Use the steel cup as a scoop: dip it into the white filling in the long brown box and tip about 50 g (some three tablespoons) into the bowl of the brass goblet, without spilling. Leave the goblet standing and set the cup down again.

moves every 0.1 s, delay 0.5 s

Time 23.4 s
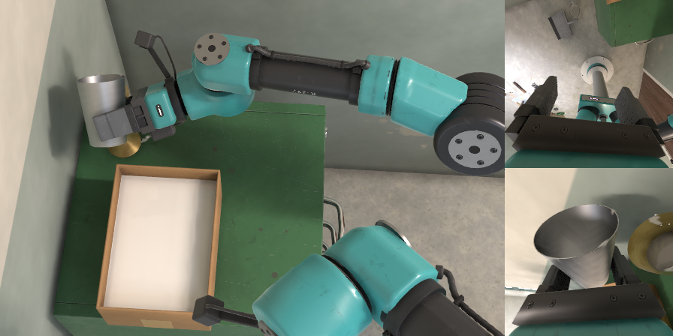C566 R441765386404515475495576564063 L510722289500600500545500589094

R500495500
R501489501502499500500
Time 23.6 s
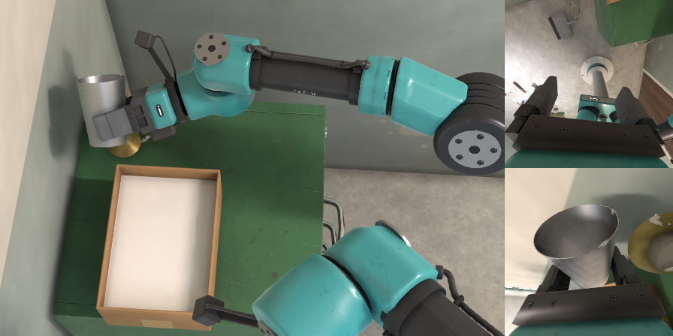C566 R441765386404515475495576564063 L510722289500600500545500589094

R507482502505498501500
R515482504509496502500
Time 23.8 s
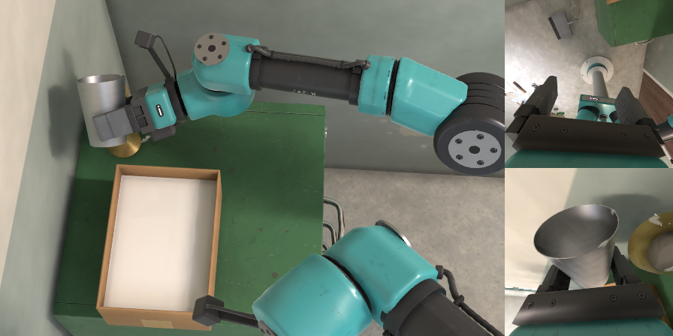C566 R441765386404515475495577564063 L510722289500600500545500589094

R522496507513494503500
R526516508515492504500
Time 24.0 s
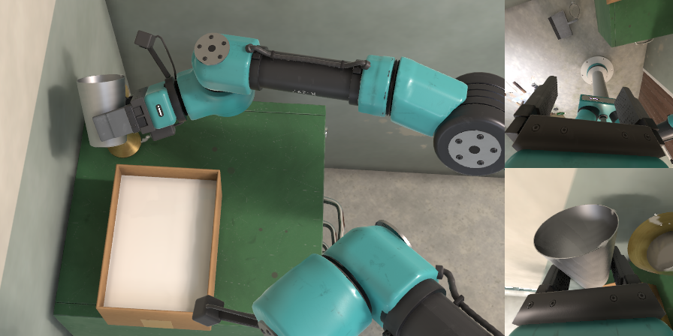C566 R441765386404515475495577564063 L510722289500600500545500589094

R528526509519490505500
R527527509521489505500
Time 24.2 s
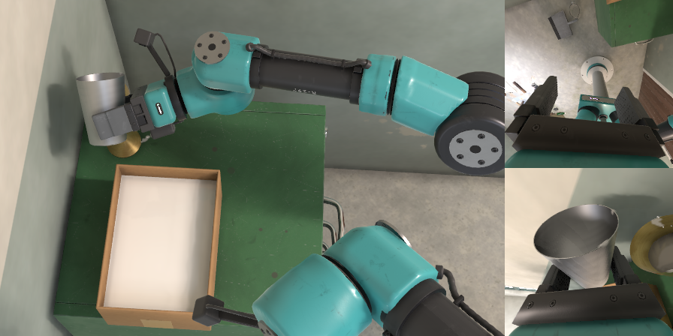C566 R441762386405515474494576565063 L510722289500600500545500589094

R525526508523489505500
R523526509524489506500
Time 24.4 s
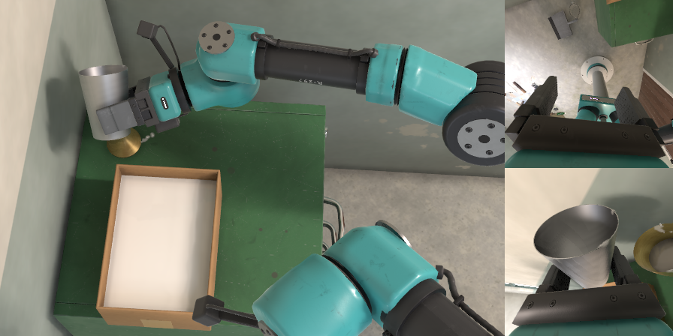C566 R444758387405515473492571570063 L510722289500600500545500589094

R521531508524488506500
R519539507523489505500
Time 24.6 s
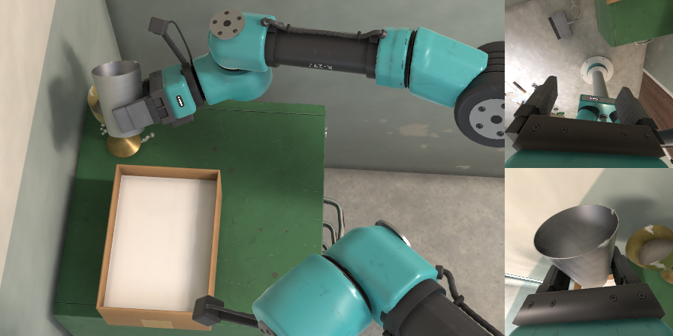C566 R450761389406516470486563577063 L510722289500600500545500589094

R515547506518491504500
R511553504513493503500
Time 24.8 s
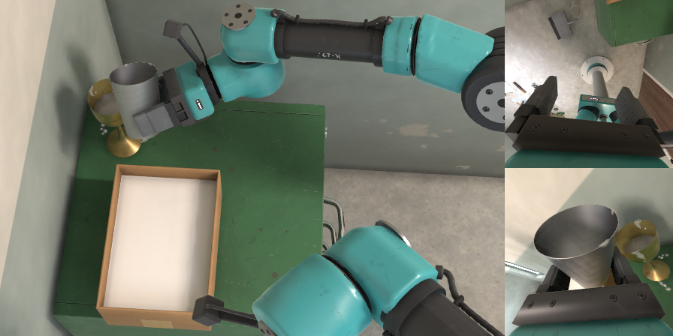C566 R456767391408517465477549584063 L510722289500600500545500589094

R506548503508496502500
R503538502504498501500
